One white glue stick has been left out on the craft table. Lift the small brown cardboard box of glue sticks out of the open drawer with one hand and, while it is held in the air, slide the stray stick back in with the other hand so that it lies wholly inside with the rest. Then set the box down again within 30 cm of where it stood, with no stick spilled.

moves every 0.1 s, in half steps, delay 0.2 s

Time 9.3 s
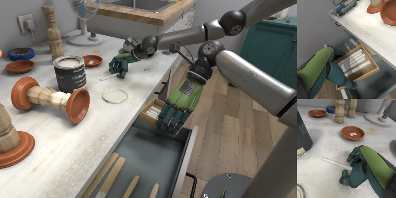C536 R471615449464587466431500572015t518525606i517568607m506544574r490540566l478539559e587548448 L524600362486598510555500584086t515505625i521403626m504404625r488404622l472404606e604564316

Rt500502500i500495500 Lt498482502r500503500
Ri500495500
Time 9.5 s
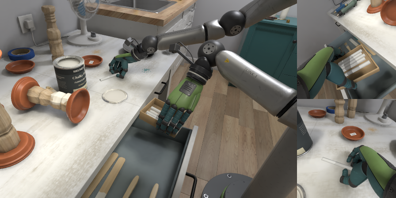C536 R471615449464587465431500572010t518529606i518565608m506544574r490540566l478539559e587548448 L524600362486599510555500584086t515505625i521403626m504404625r488404622l472404606e604564316

Rt500502500i500495500
Rt500503500i501495500
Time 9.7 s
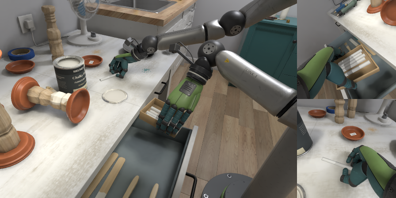C536 R471615449464587465431500572008t518530606i518563608m506544574r490540566l478539559e587548448 L524600362486599510555500584086t515505625i521403626m504404625r488404622l472404606e604564316

Rt500504500i501495500
Rt500504500i501495500
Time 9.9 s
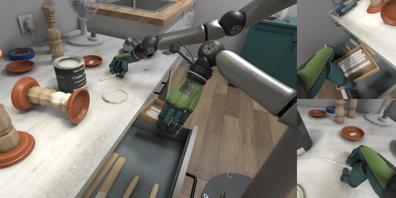C536 R471615449464587465431500572005t518531606i518560608m506544574r490540566l478539559e587548448 L524600362486599510555500584086t515505625i521403626m504404625r487405622l472404606e604564316

Rt500499500i500499500
Rt500501498i500498498m500500499
